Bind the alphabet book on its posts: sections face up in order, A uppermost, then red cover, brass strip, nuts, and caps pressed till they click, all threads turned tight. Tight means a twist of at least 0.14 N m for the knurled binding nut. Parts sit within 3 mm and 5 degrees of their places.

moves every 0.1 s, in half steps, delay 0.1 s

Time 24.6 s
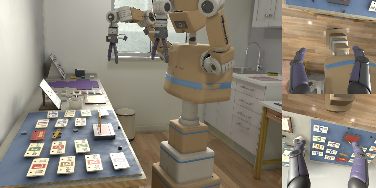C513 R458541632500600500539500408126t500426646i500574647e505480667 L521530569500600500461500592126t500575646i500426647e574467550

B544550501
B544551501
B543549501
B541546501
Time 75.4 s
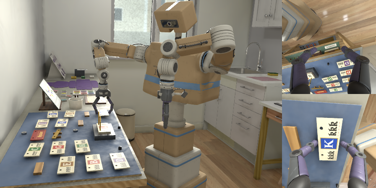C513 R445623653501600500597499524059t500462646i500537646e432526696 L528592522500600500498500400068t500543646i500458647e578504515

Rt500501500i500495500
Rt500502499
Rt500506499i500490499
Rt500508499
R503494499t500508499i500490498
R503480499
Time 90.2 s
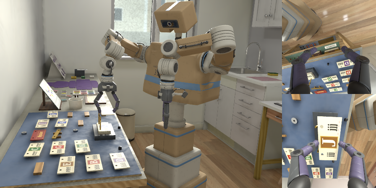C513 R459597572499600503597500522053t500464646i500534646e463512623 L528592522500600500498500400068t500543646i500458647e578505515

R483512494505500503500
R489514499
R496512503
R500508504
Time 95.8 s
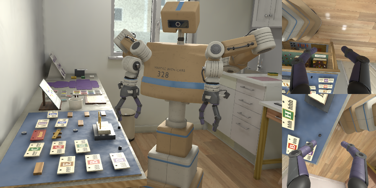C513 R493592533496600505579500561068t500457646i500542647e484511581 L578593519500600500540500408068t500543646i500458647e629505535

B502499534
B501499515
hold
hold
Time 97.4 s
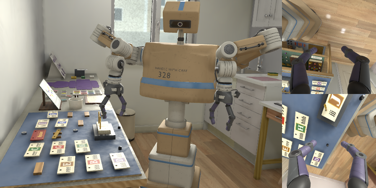C513 R466593546497600503582501557068t500457646i500542647e446505593 L587592521500600500547500412068t500543646i500458647e634505539

R402504551498510499500e436504555
R401512553498512499500e440510555
R405516550500512500500
R406520548500510500500
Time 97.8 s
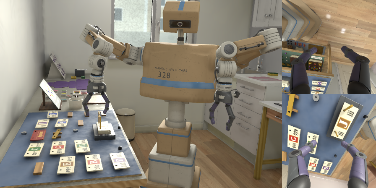C513 R445595556498600502587501549068t500457646i500542647e432507606 L587592521500600500547500412068t500543646i500458647e634504539

R407522549500510500500
R404522552499510502500
R404520552499512502500
R407520549497512501500
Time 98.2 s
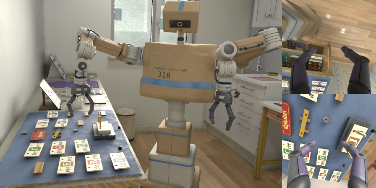C513 R424600567499600502590500543068t500457646i500542647e423512618 L586592521500600500547500412068t500543646i500458647e634505539

R407522549498510499500
R405522550500510500500
R406520548499512502500
R408520547499512502500e488532514
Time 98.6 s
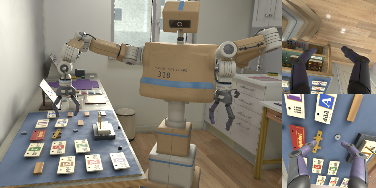C513 R404605577500600501593500536068t500457646i500542647e419517626 L586592521500600500547500412068t500543646i500458647e634505539

R407520549499510502500e491536504
R407520549499510502500e496532495
R410520548499510502500e503534477
R415520544499510502500e510544458
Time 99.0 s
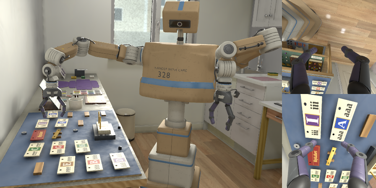C513 R384610588500600500596499528068t500457646i500542647e417524626 L586592521500600500547500412068t500543646i500458647e634505539

R436514532499508502500
R459508522499506502500
R482500509
hold
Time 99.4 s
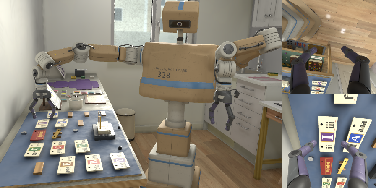C513 R371614594501600500597499523068t500457646i500542647e419531619 L586592521500600500547500412068t500543646i500458647e634505539

R504496502
hold
hold
hold
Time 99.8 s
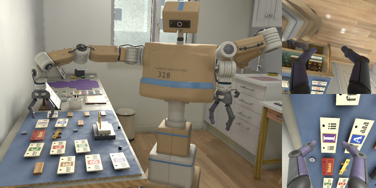C513 R371614594500600500597500523068t500457646i500542647e419531619 L586592521500600500547500412068t500543646i500458647e634505539

R506494501
R509494500
R512494499
hold
hold
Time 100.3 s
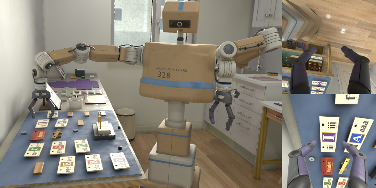C513 R372613593500600500597500523068t500457646i500542647e419530620 L586592521500600500547500412068t500543646i500458647e634505539

hold
R505506503
R506516505
R506530505
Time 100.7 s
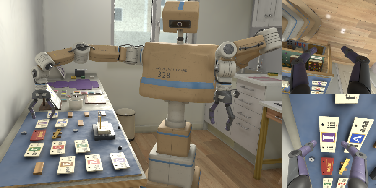C513 R372615593500600500597500523068t500457646i500542647e419531620 L586592521500600500547500412068t500543646i500458647e634505539

R504538505
R503532504
R504520502t500506500i500494500
R506510501t500501500i500498500
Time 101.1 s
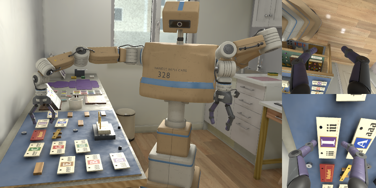C513 R372623593500600500597500523066t500458646i500541647e419535619 L586592521500600500547500412068t500543646i500458647e634505539

Rt500505499i500492499
Rt500505500i500495500
R504496502i500495500
Rt500501500i500500501
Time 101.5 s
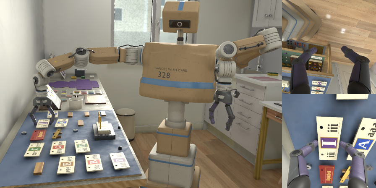C513 R372623593500600500597500523056t500463646i500536646e419536619 L586592521500600500547500412068t500543646i500458647e634505539

Rt500502499i500495499
Rt500506499i500489498
hold
R505494503t500507499i500489498
R505480503t500507499
R511464501
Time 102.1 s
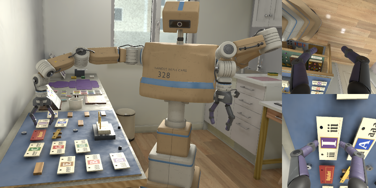C513 R372623593500600500597500523054t500464646i500534646e419535620 L586592521500600500547500412068t500543646i500458647e634505539

R538450497
R568444490
R591446484
R602454481
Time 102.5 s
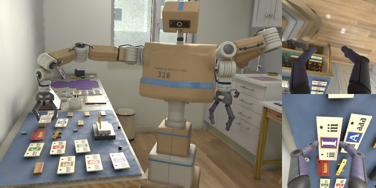C513 R381613591499600499597501523054t500464646i500534646e416527632 L586592521500600500547500412068t500543646i500458647e634505539

R608458479e498478526
R609460480e502474510
R608462482e505472494
R609462480e508468484
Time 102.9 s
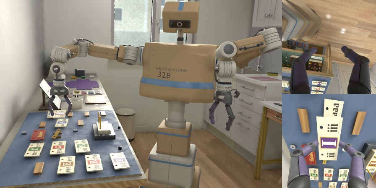C513 R403605586499600499597501523054t500464646i500534646e415522637 L586592521500600500547500412068t500543646i500458647e634505539

R608464482e511468474
R609462480e516460465
R609466480e519460458
R612472479e526456450
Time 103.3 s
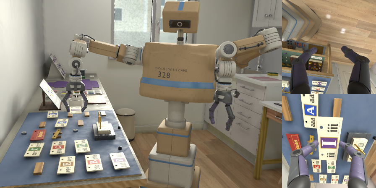C513 R424598581499600499597501523054t500464646i500534646e418515632 L586592521500600500547500412068t500543646i500458647e634505539

R615480478502502496500e530458441
R615486478e533466436
R612496479e538476430
R604504482501500498500
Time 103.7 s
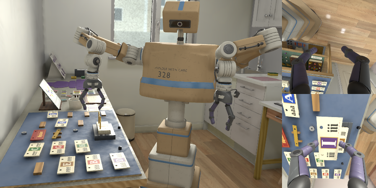C513 R447594576499600500597501522054t500464646i500534646e425507619 L586592521500600500547500412068t500543646i500458647e634505539

R582506486
R554504492
R529502497
hold
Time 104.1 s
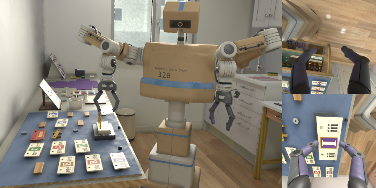C513 R461596573499600500597501522054t500464646i500534646e430506610 L587592521500600500547500412068t500543646i500458647e634505539

hold
hold
hold
hold
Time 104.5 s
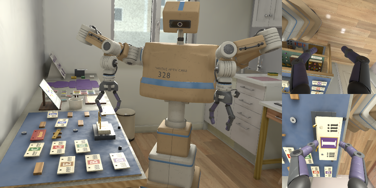C513 R462596573500600500597500522054t500464646i500534646e430506611 L587592521500600500547500412068t500543646i500458647e634505539

R499498502
hold
R499498502
hold
hold
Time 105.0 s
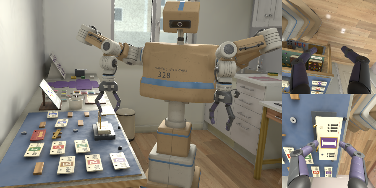C513 R462596573500600500597500522054t500464646i500534646e429506611 L587592521500600500547500412068t500543646i500458647e634505539

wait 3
R489500499
R479506496
R476512494
R479516493
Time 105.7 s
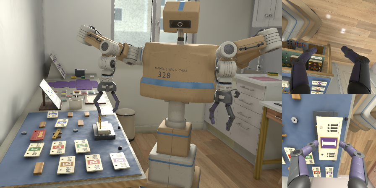C513 R459597572500600500597500522054t500464646i500534646e428508611 L587592521500600500547500412068t500543646i500458647e634505539

R487518498
R497516501
hold
hold
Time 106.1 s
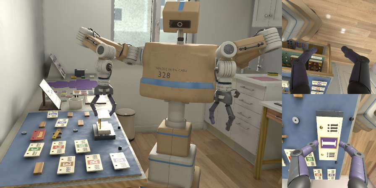C513 R456601571500600500597500522054t500464646i500534646e428510611 L586592521500600500547500412068t500543646i500458647e634505539

R503498504
hold
R501500503
R502510501
R502526501
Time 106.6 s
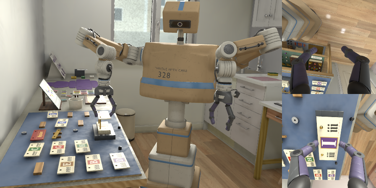C513 R456602571500600500597500522054t500464646i500534646e427511611 L587592521500600500547500412068t500543646i500458647e634505539

R502540501
R501550503
R501544503
R501532503t500506499i500492499
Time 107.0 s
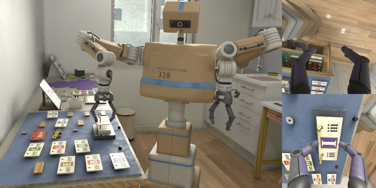C513 R456611571500600500598500522054t500464646i500534646e427516608 L587592521500600500547500412068t500543646i500458647e634505539

R501518503t500502500i500497500e505506491
R502506501t500499500i500501500
Rt500497500i500503500
Rt500495500i500505500
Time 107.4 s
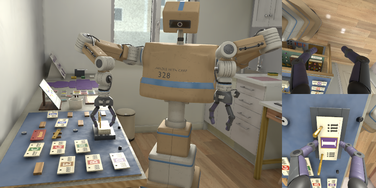C513 R456615571500600500597500522056t500462646i500535646e428517607 L587592521500600500547500412068t500543646i500458647e634505539

Rt500494500i500507500
Rt500497500
R501494503i500503500
R501486503
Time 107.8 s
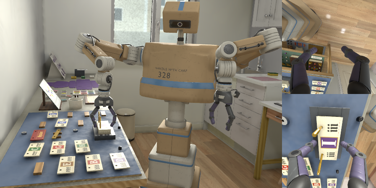C513 R456615571500600500597500522068t500457646i500541646e428517607 L587592521500600500547500412068t500543646i500458647e634505539

R501472503
R503450504
R504428502
R504418502
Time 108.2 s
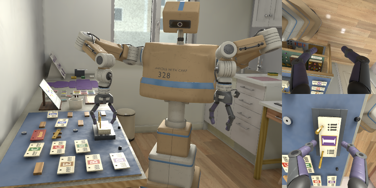C513 R456607571500600500597500522068t500457646i500542646e427512610 L586592521500600500547500412068t500543646i500458647e634505539

R501422503
R502440501
R502462501
R502480501
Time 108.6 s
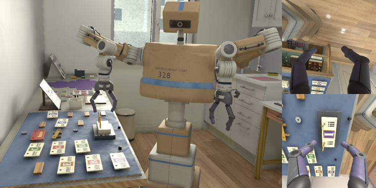C513 R457594571500600500597500522068t500457646i500542646e428506613 L587592521500600500547500412068t500543646i500458647e634505539

hold
hold
hold
R501498503 B498499505
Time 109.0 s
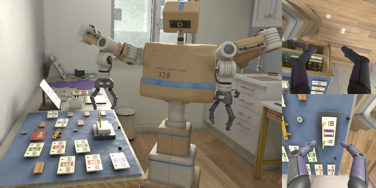C513 R457592571500600500597500522068t500457646i500542646e428505613 L587592521500600500547500412068t500543646i500458647e634505539

B493495517
B486489533
B480482549
B476479560
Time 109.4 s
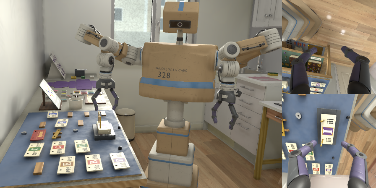C513 R460592569500600500595500531068t500457646i500542646e428505609 L594592530500600500554500416068t500543646i500458647e640505553

B473476568
B473477566
B475478562
B479482552
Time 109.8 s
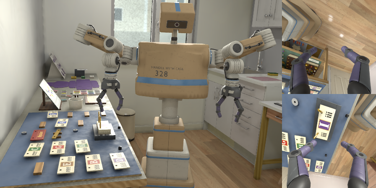C513 R467592565500600500588500548068t500457646i500542646e428505597 L606592552500600500570500428068t500543646i500458647e646505583

B484487538
B491493521
hold
hold
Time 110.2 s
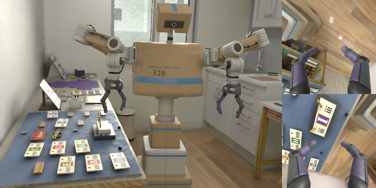C513 R470592564500600500584500555068t500457646i500542646e429505593 L609592562500600500575500434068t500543646i500458647e647505595

hold
hold
R498498504
R490504493500502500500
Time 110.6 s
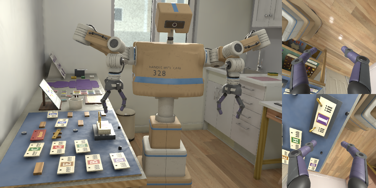C513 R470592563500600500584500555068t500457646i500542646e429505593 L609592561500600500575500433068t500543646i500458647e647505595

R481512477500506500500
R465522455500510500500
R451532439500514500500
R441538427498516499500
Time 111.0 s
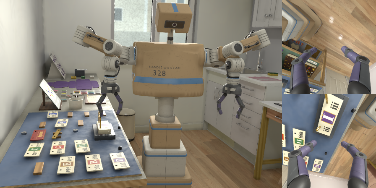C513 R463597554500600501587499549068t500457646i500542646e428509592 L609592561500600500575500433068t500543646i500458647e647505595

R437540425497516501500
R436540424497516501500
R438538423497516501500
R440538424497516501500
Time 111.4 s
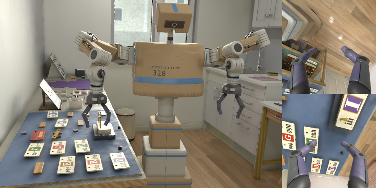C513 R449606538501600501592499538068t500457646i500542646e432516586 L609592561500600500575500433068t500543646i500458647e647505595

R444536429496514503500
R457526444496510503500e553552462
R471516465497508501500
R489508487
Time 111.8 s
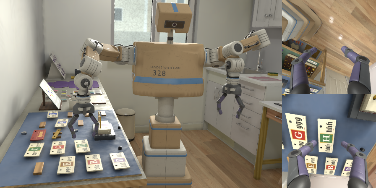C513 R439613526501600500595499530068t500457646i500542646e441525579 L609592561500600500575500433068t500543646i500458647e647504595

hold
hold
hold
hold
hold
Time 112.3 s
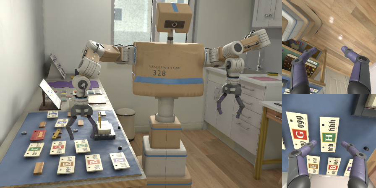C513 R439613525500600500595500530068t500457646i500542646e442526579 L609592561500600500575500433068t500543646i500458647e647505595

hold
R504496506
L501498503
R502496505
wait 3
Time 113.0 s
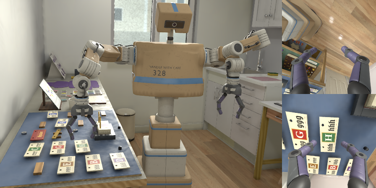C513 R439613526500600500595500530068t500457646i500542646e441526579 L609592561500600500575500433068t500543646i500458647e647505595

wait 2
R500506504
R499518506
R499532506
R497540505
R499534506
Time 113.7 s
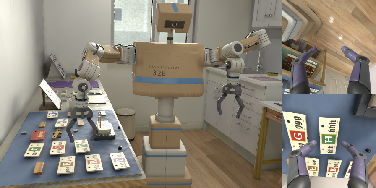C513 R439618526500600500595500530068t500457646i500542646e442530578 L609592561500600500575500433068t500543646i500458647e647505595

R500522504t500506500i500494500
R503510504t500502500i500498500
R502502505t500505500i500492500
Rt500505500i500495500
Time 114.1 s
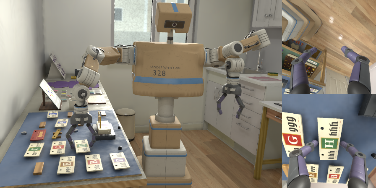C513 R438623526500600500595500530061t500461646i500539646e442532578 L609592561500600500575500433068t500543646i500458647e647505595

Ri500495500
Rt500501500i500499500
Rt500503499i500494499
Rt500506499i500489498
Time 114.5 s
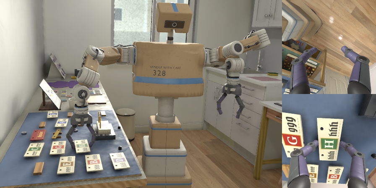C513 R438623526500600500595500530056t500463646i500536647e442532578 L609592561500600500575500433068t500543646i500458647e647505595

hold
R502494505t500507499i500489498
R502480505
R503460508i500490499
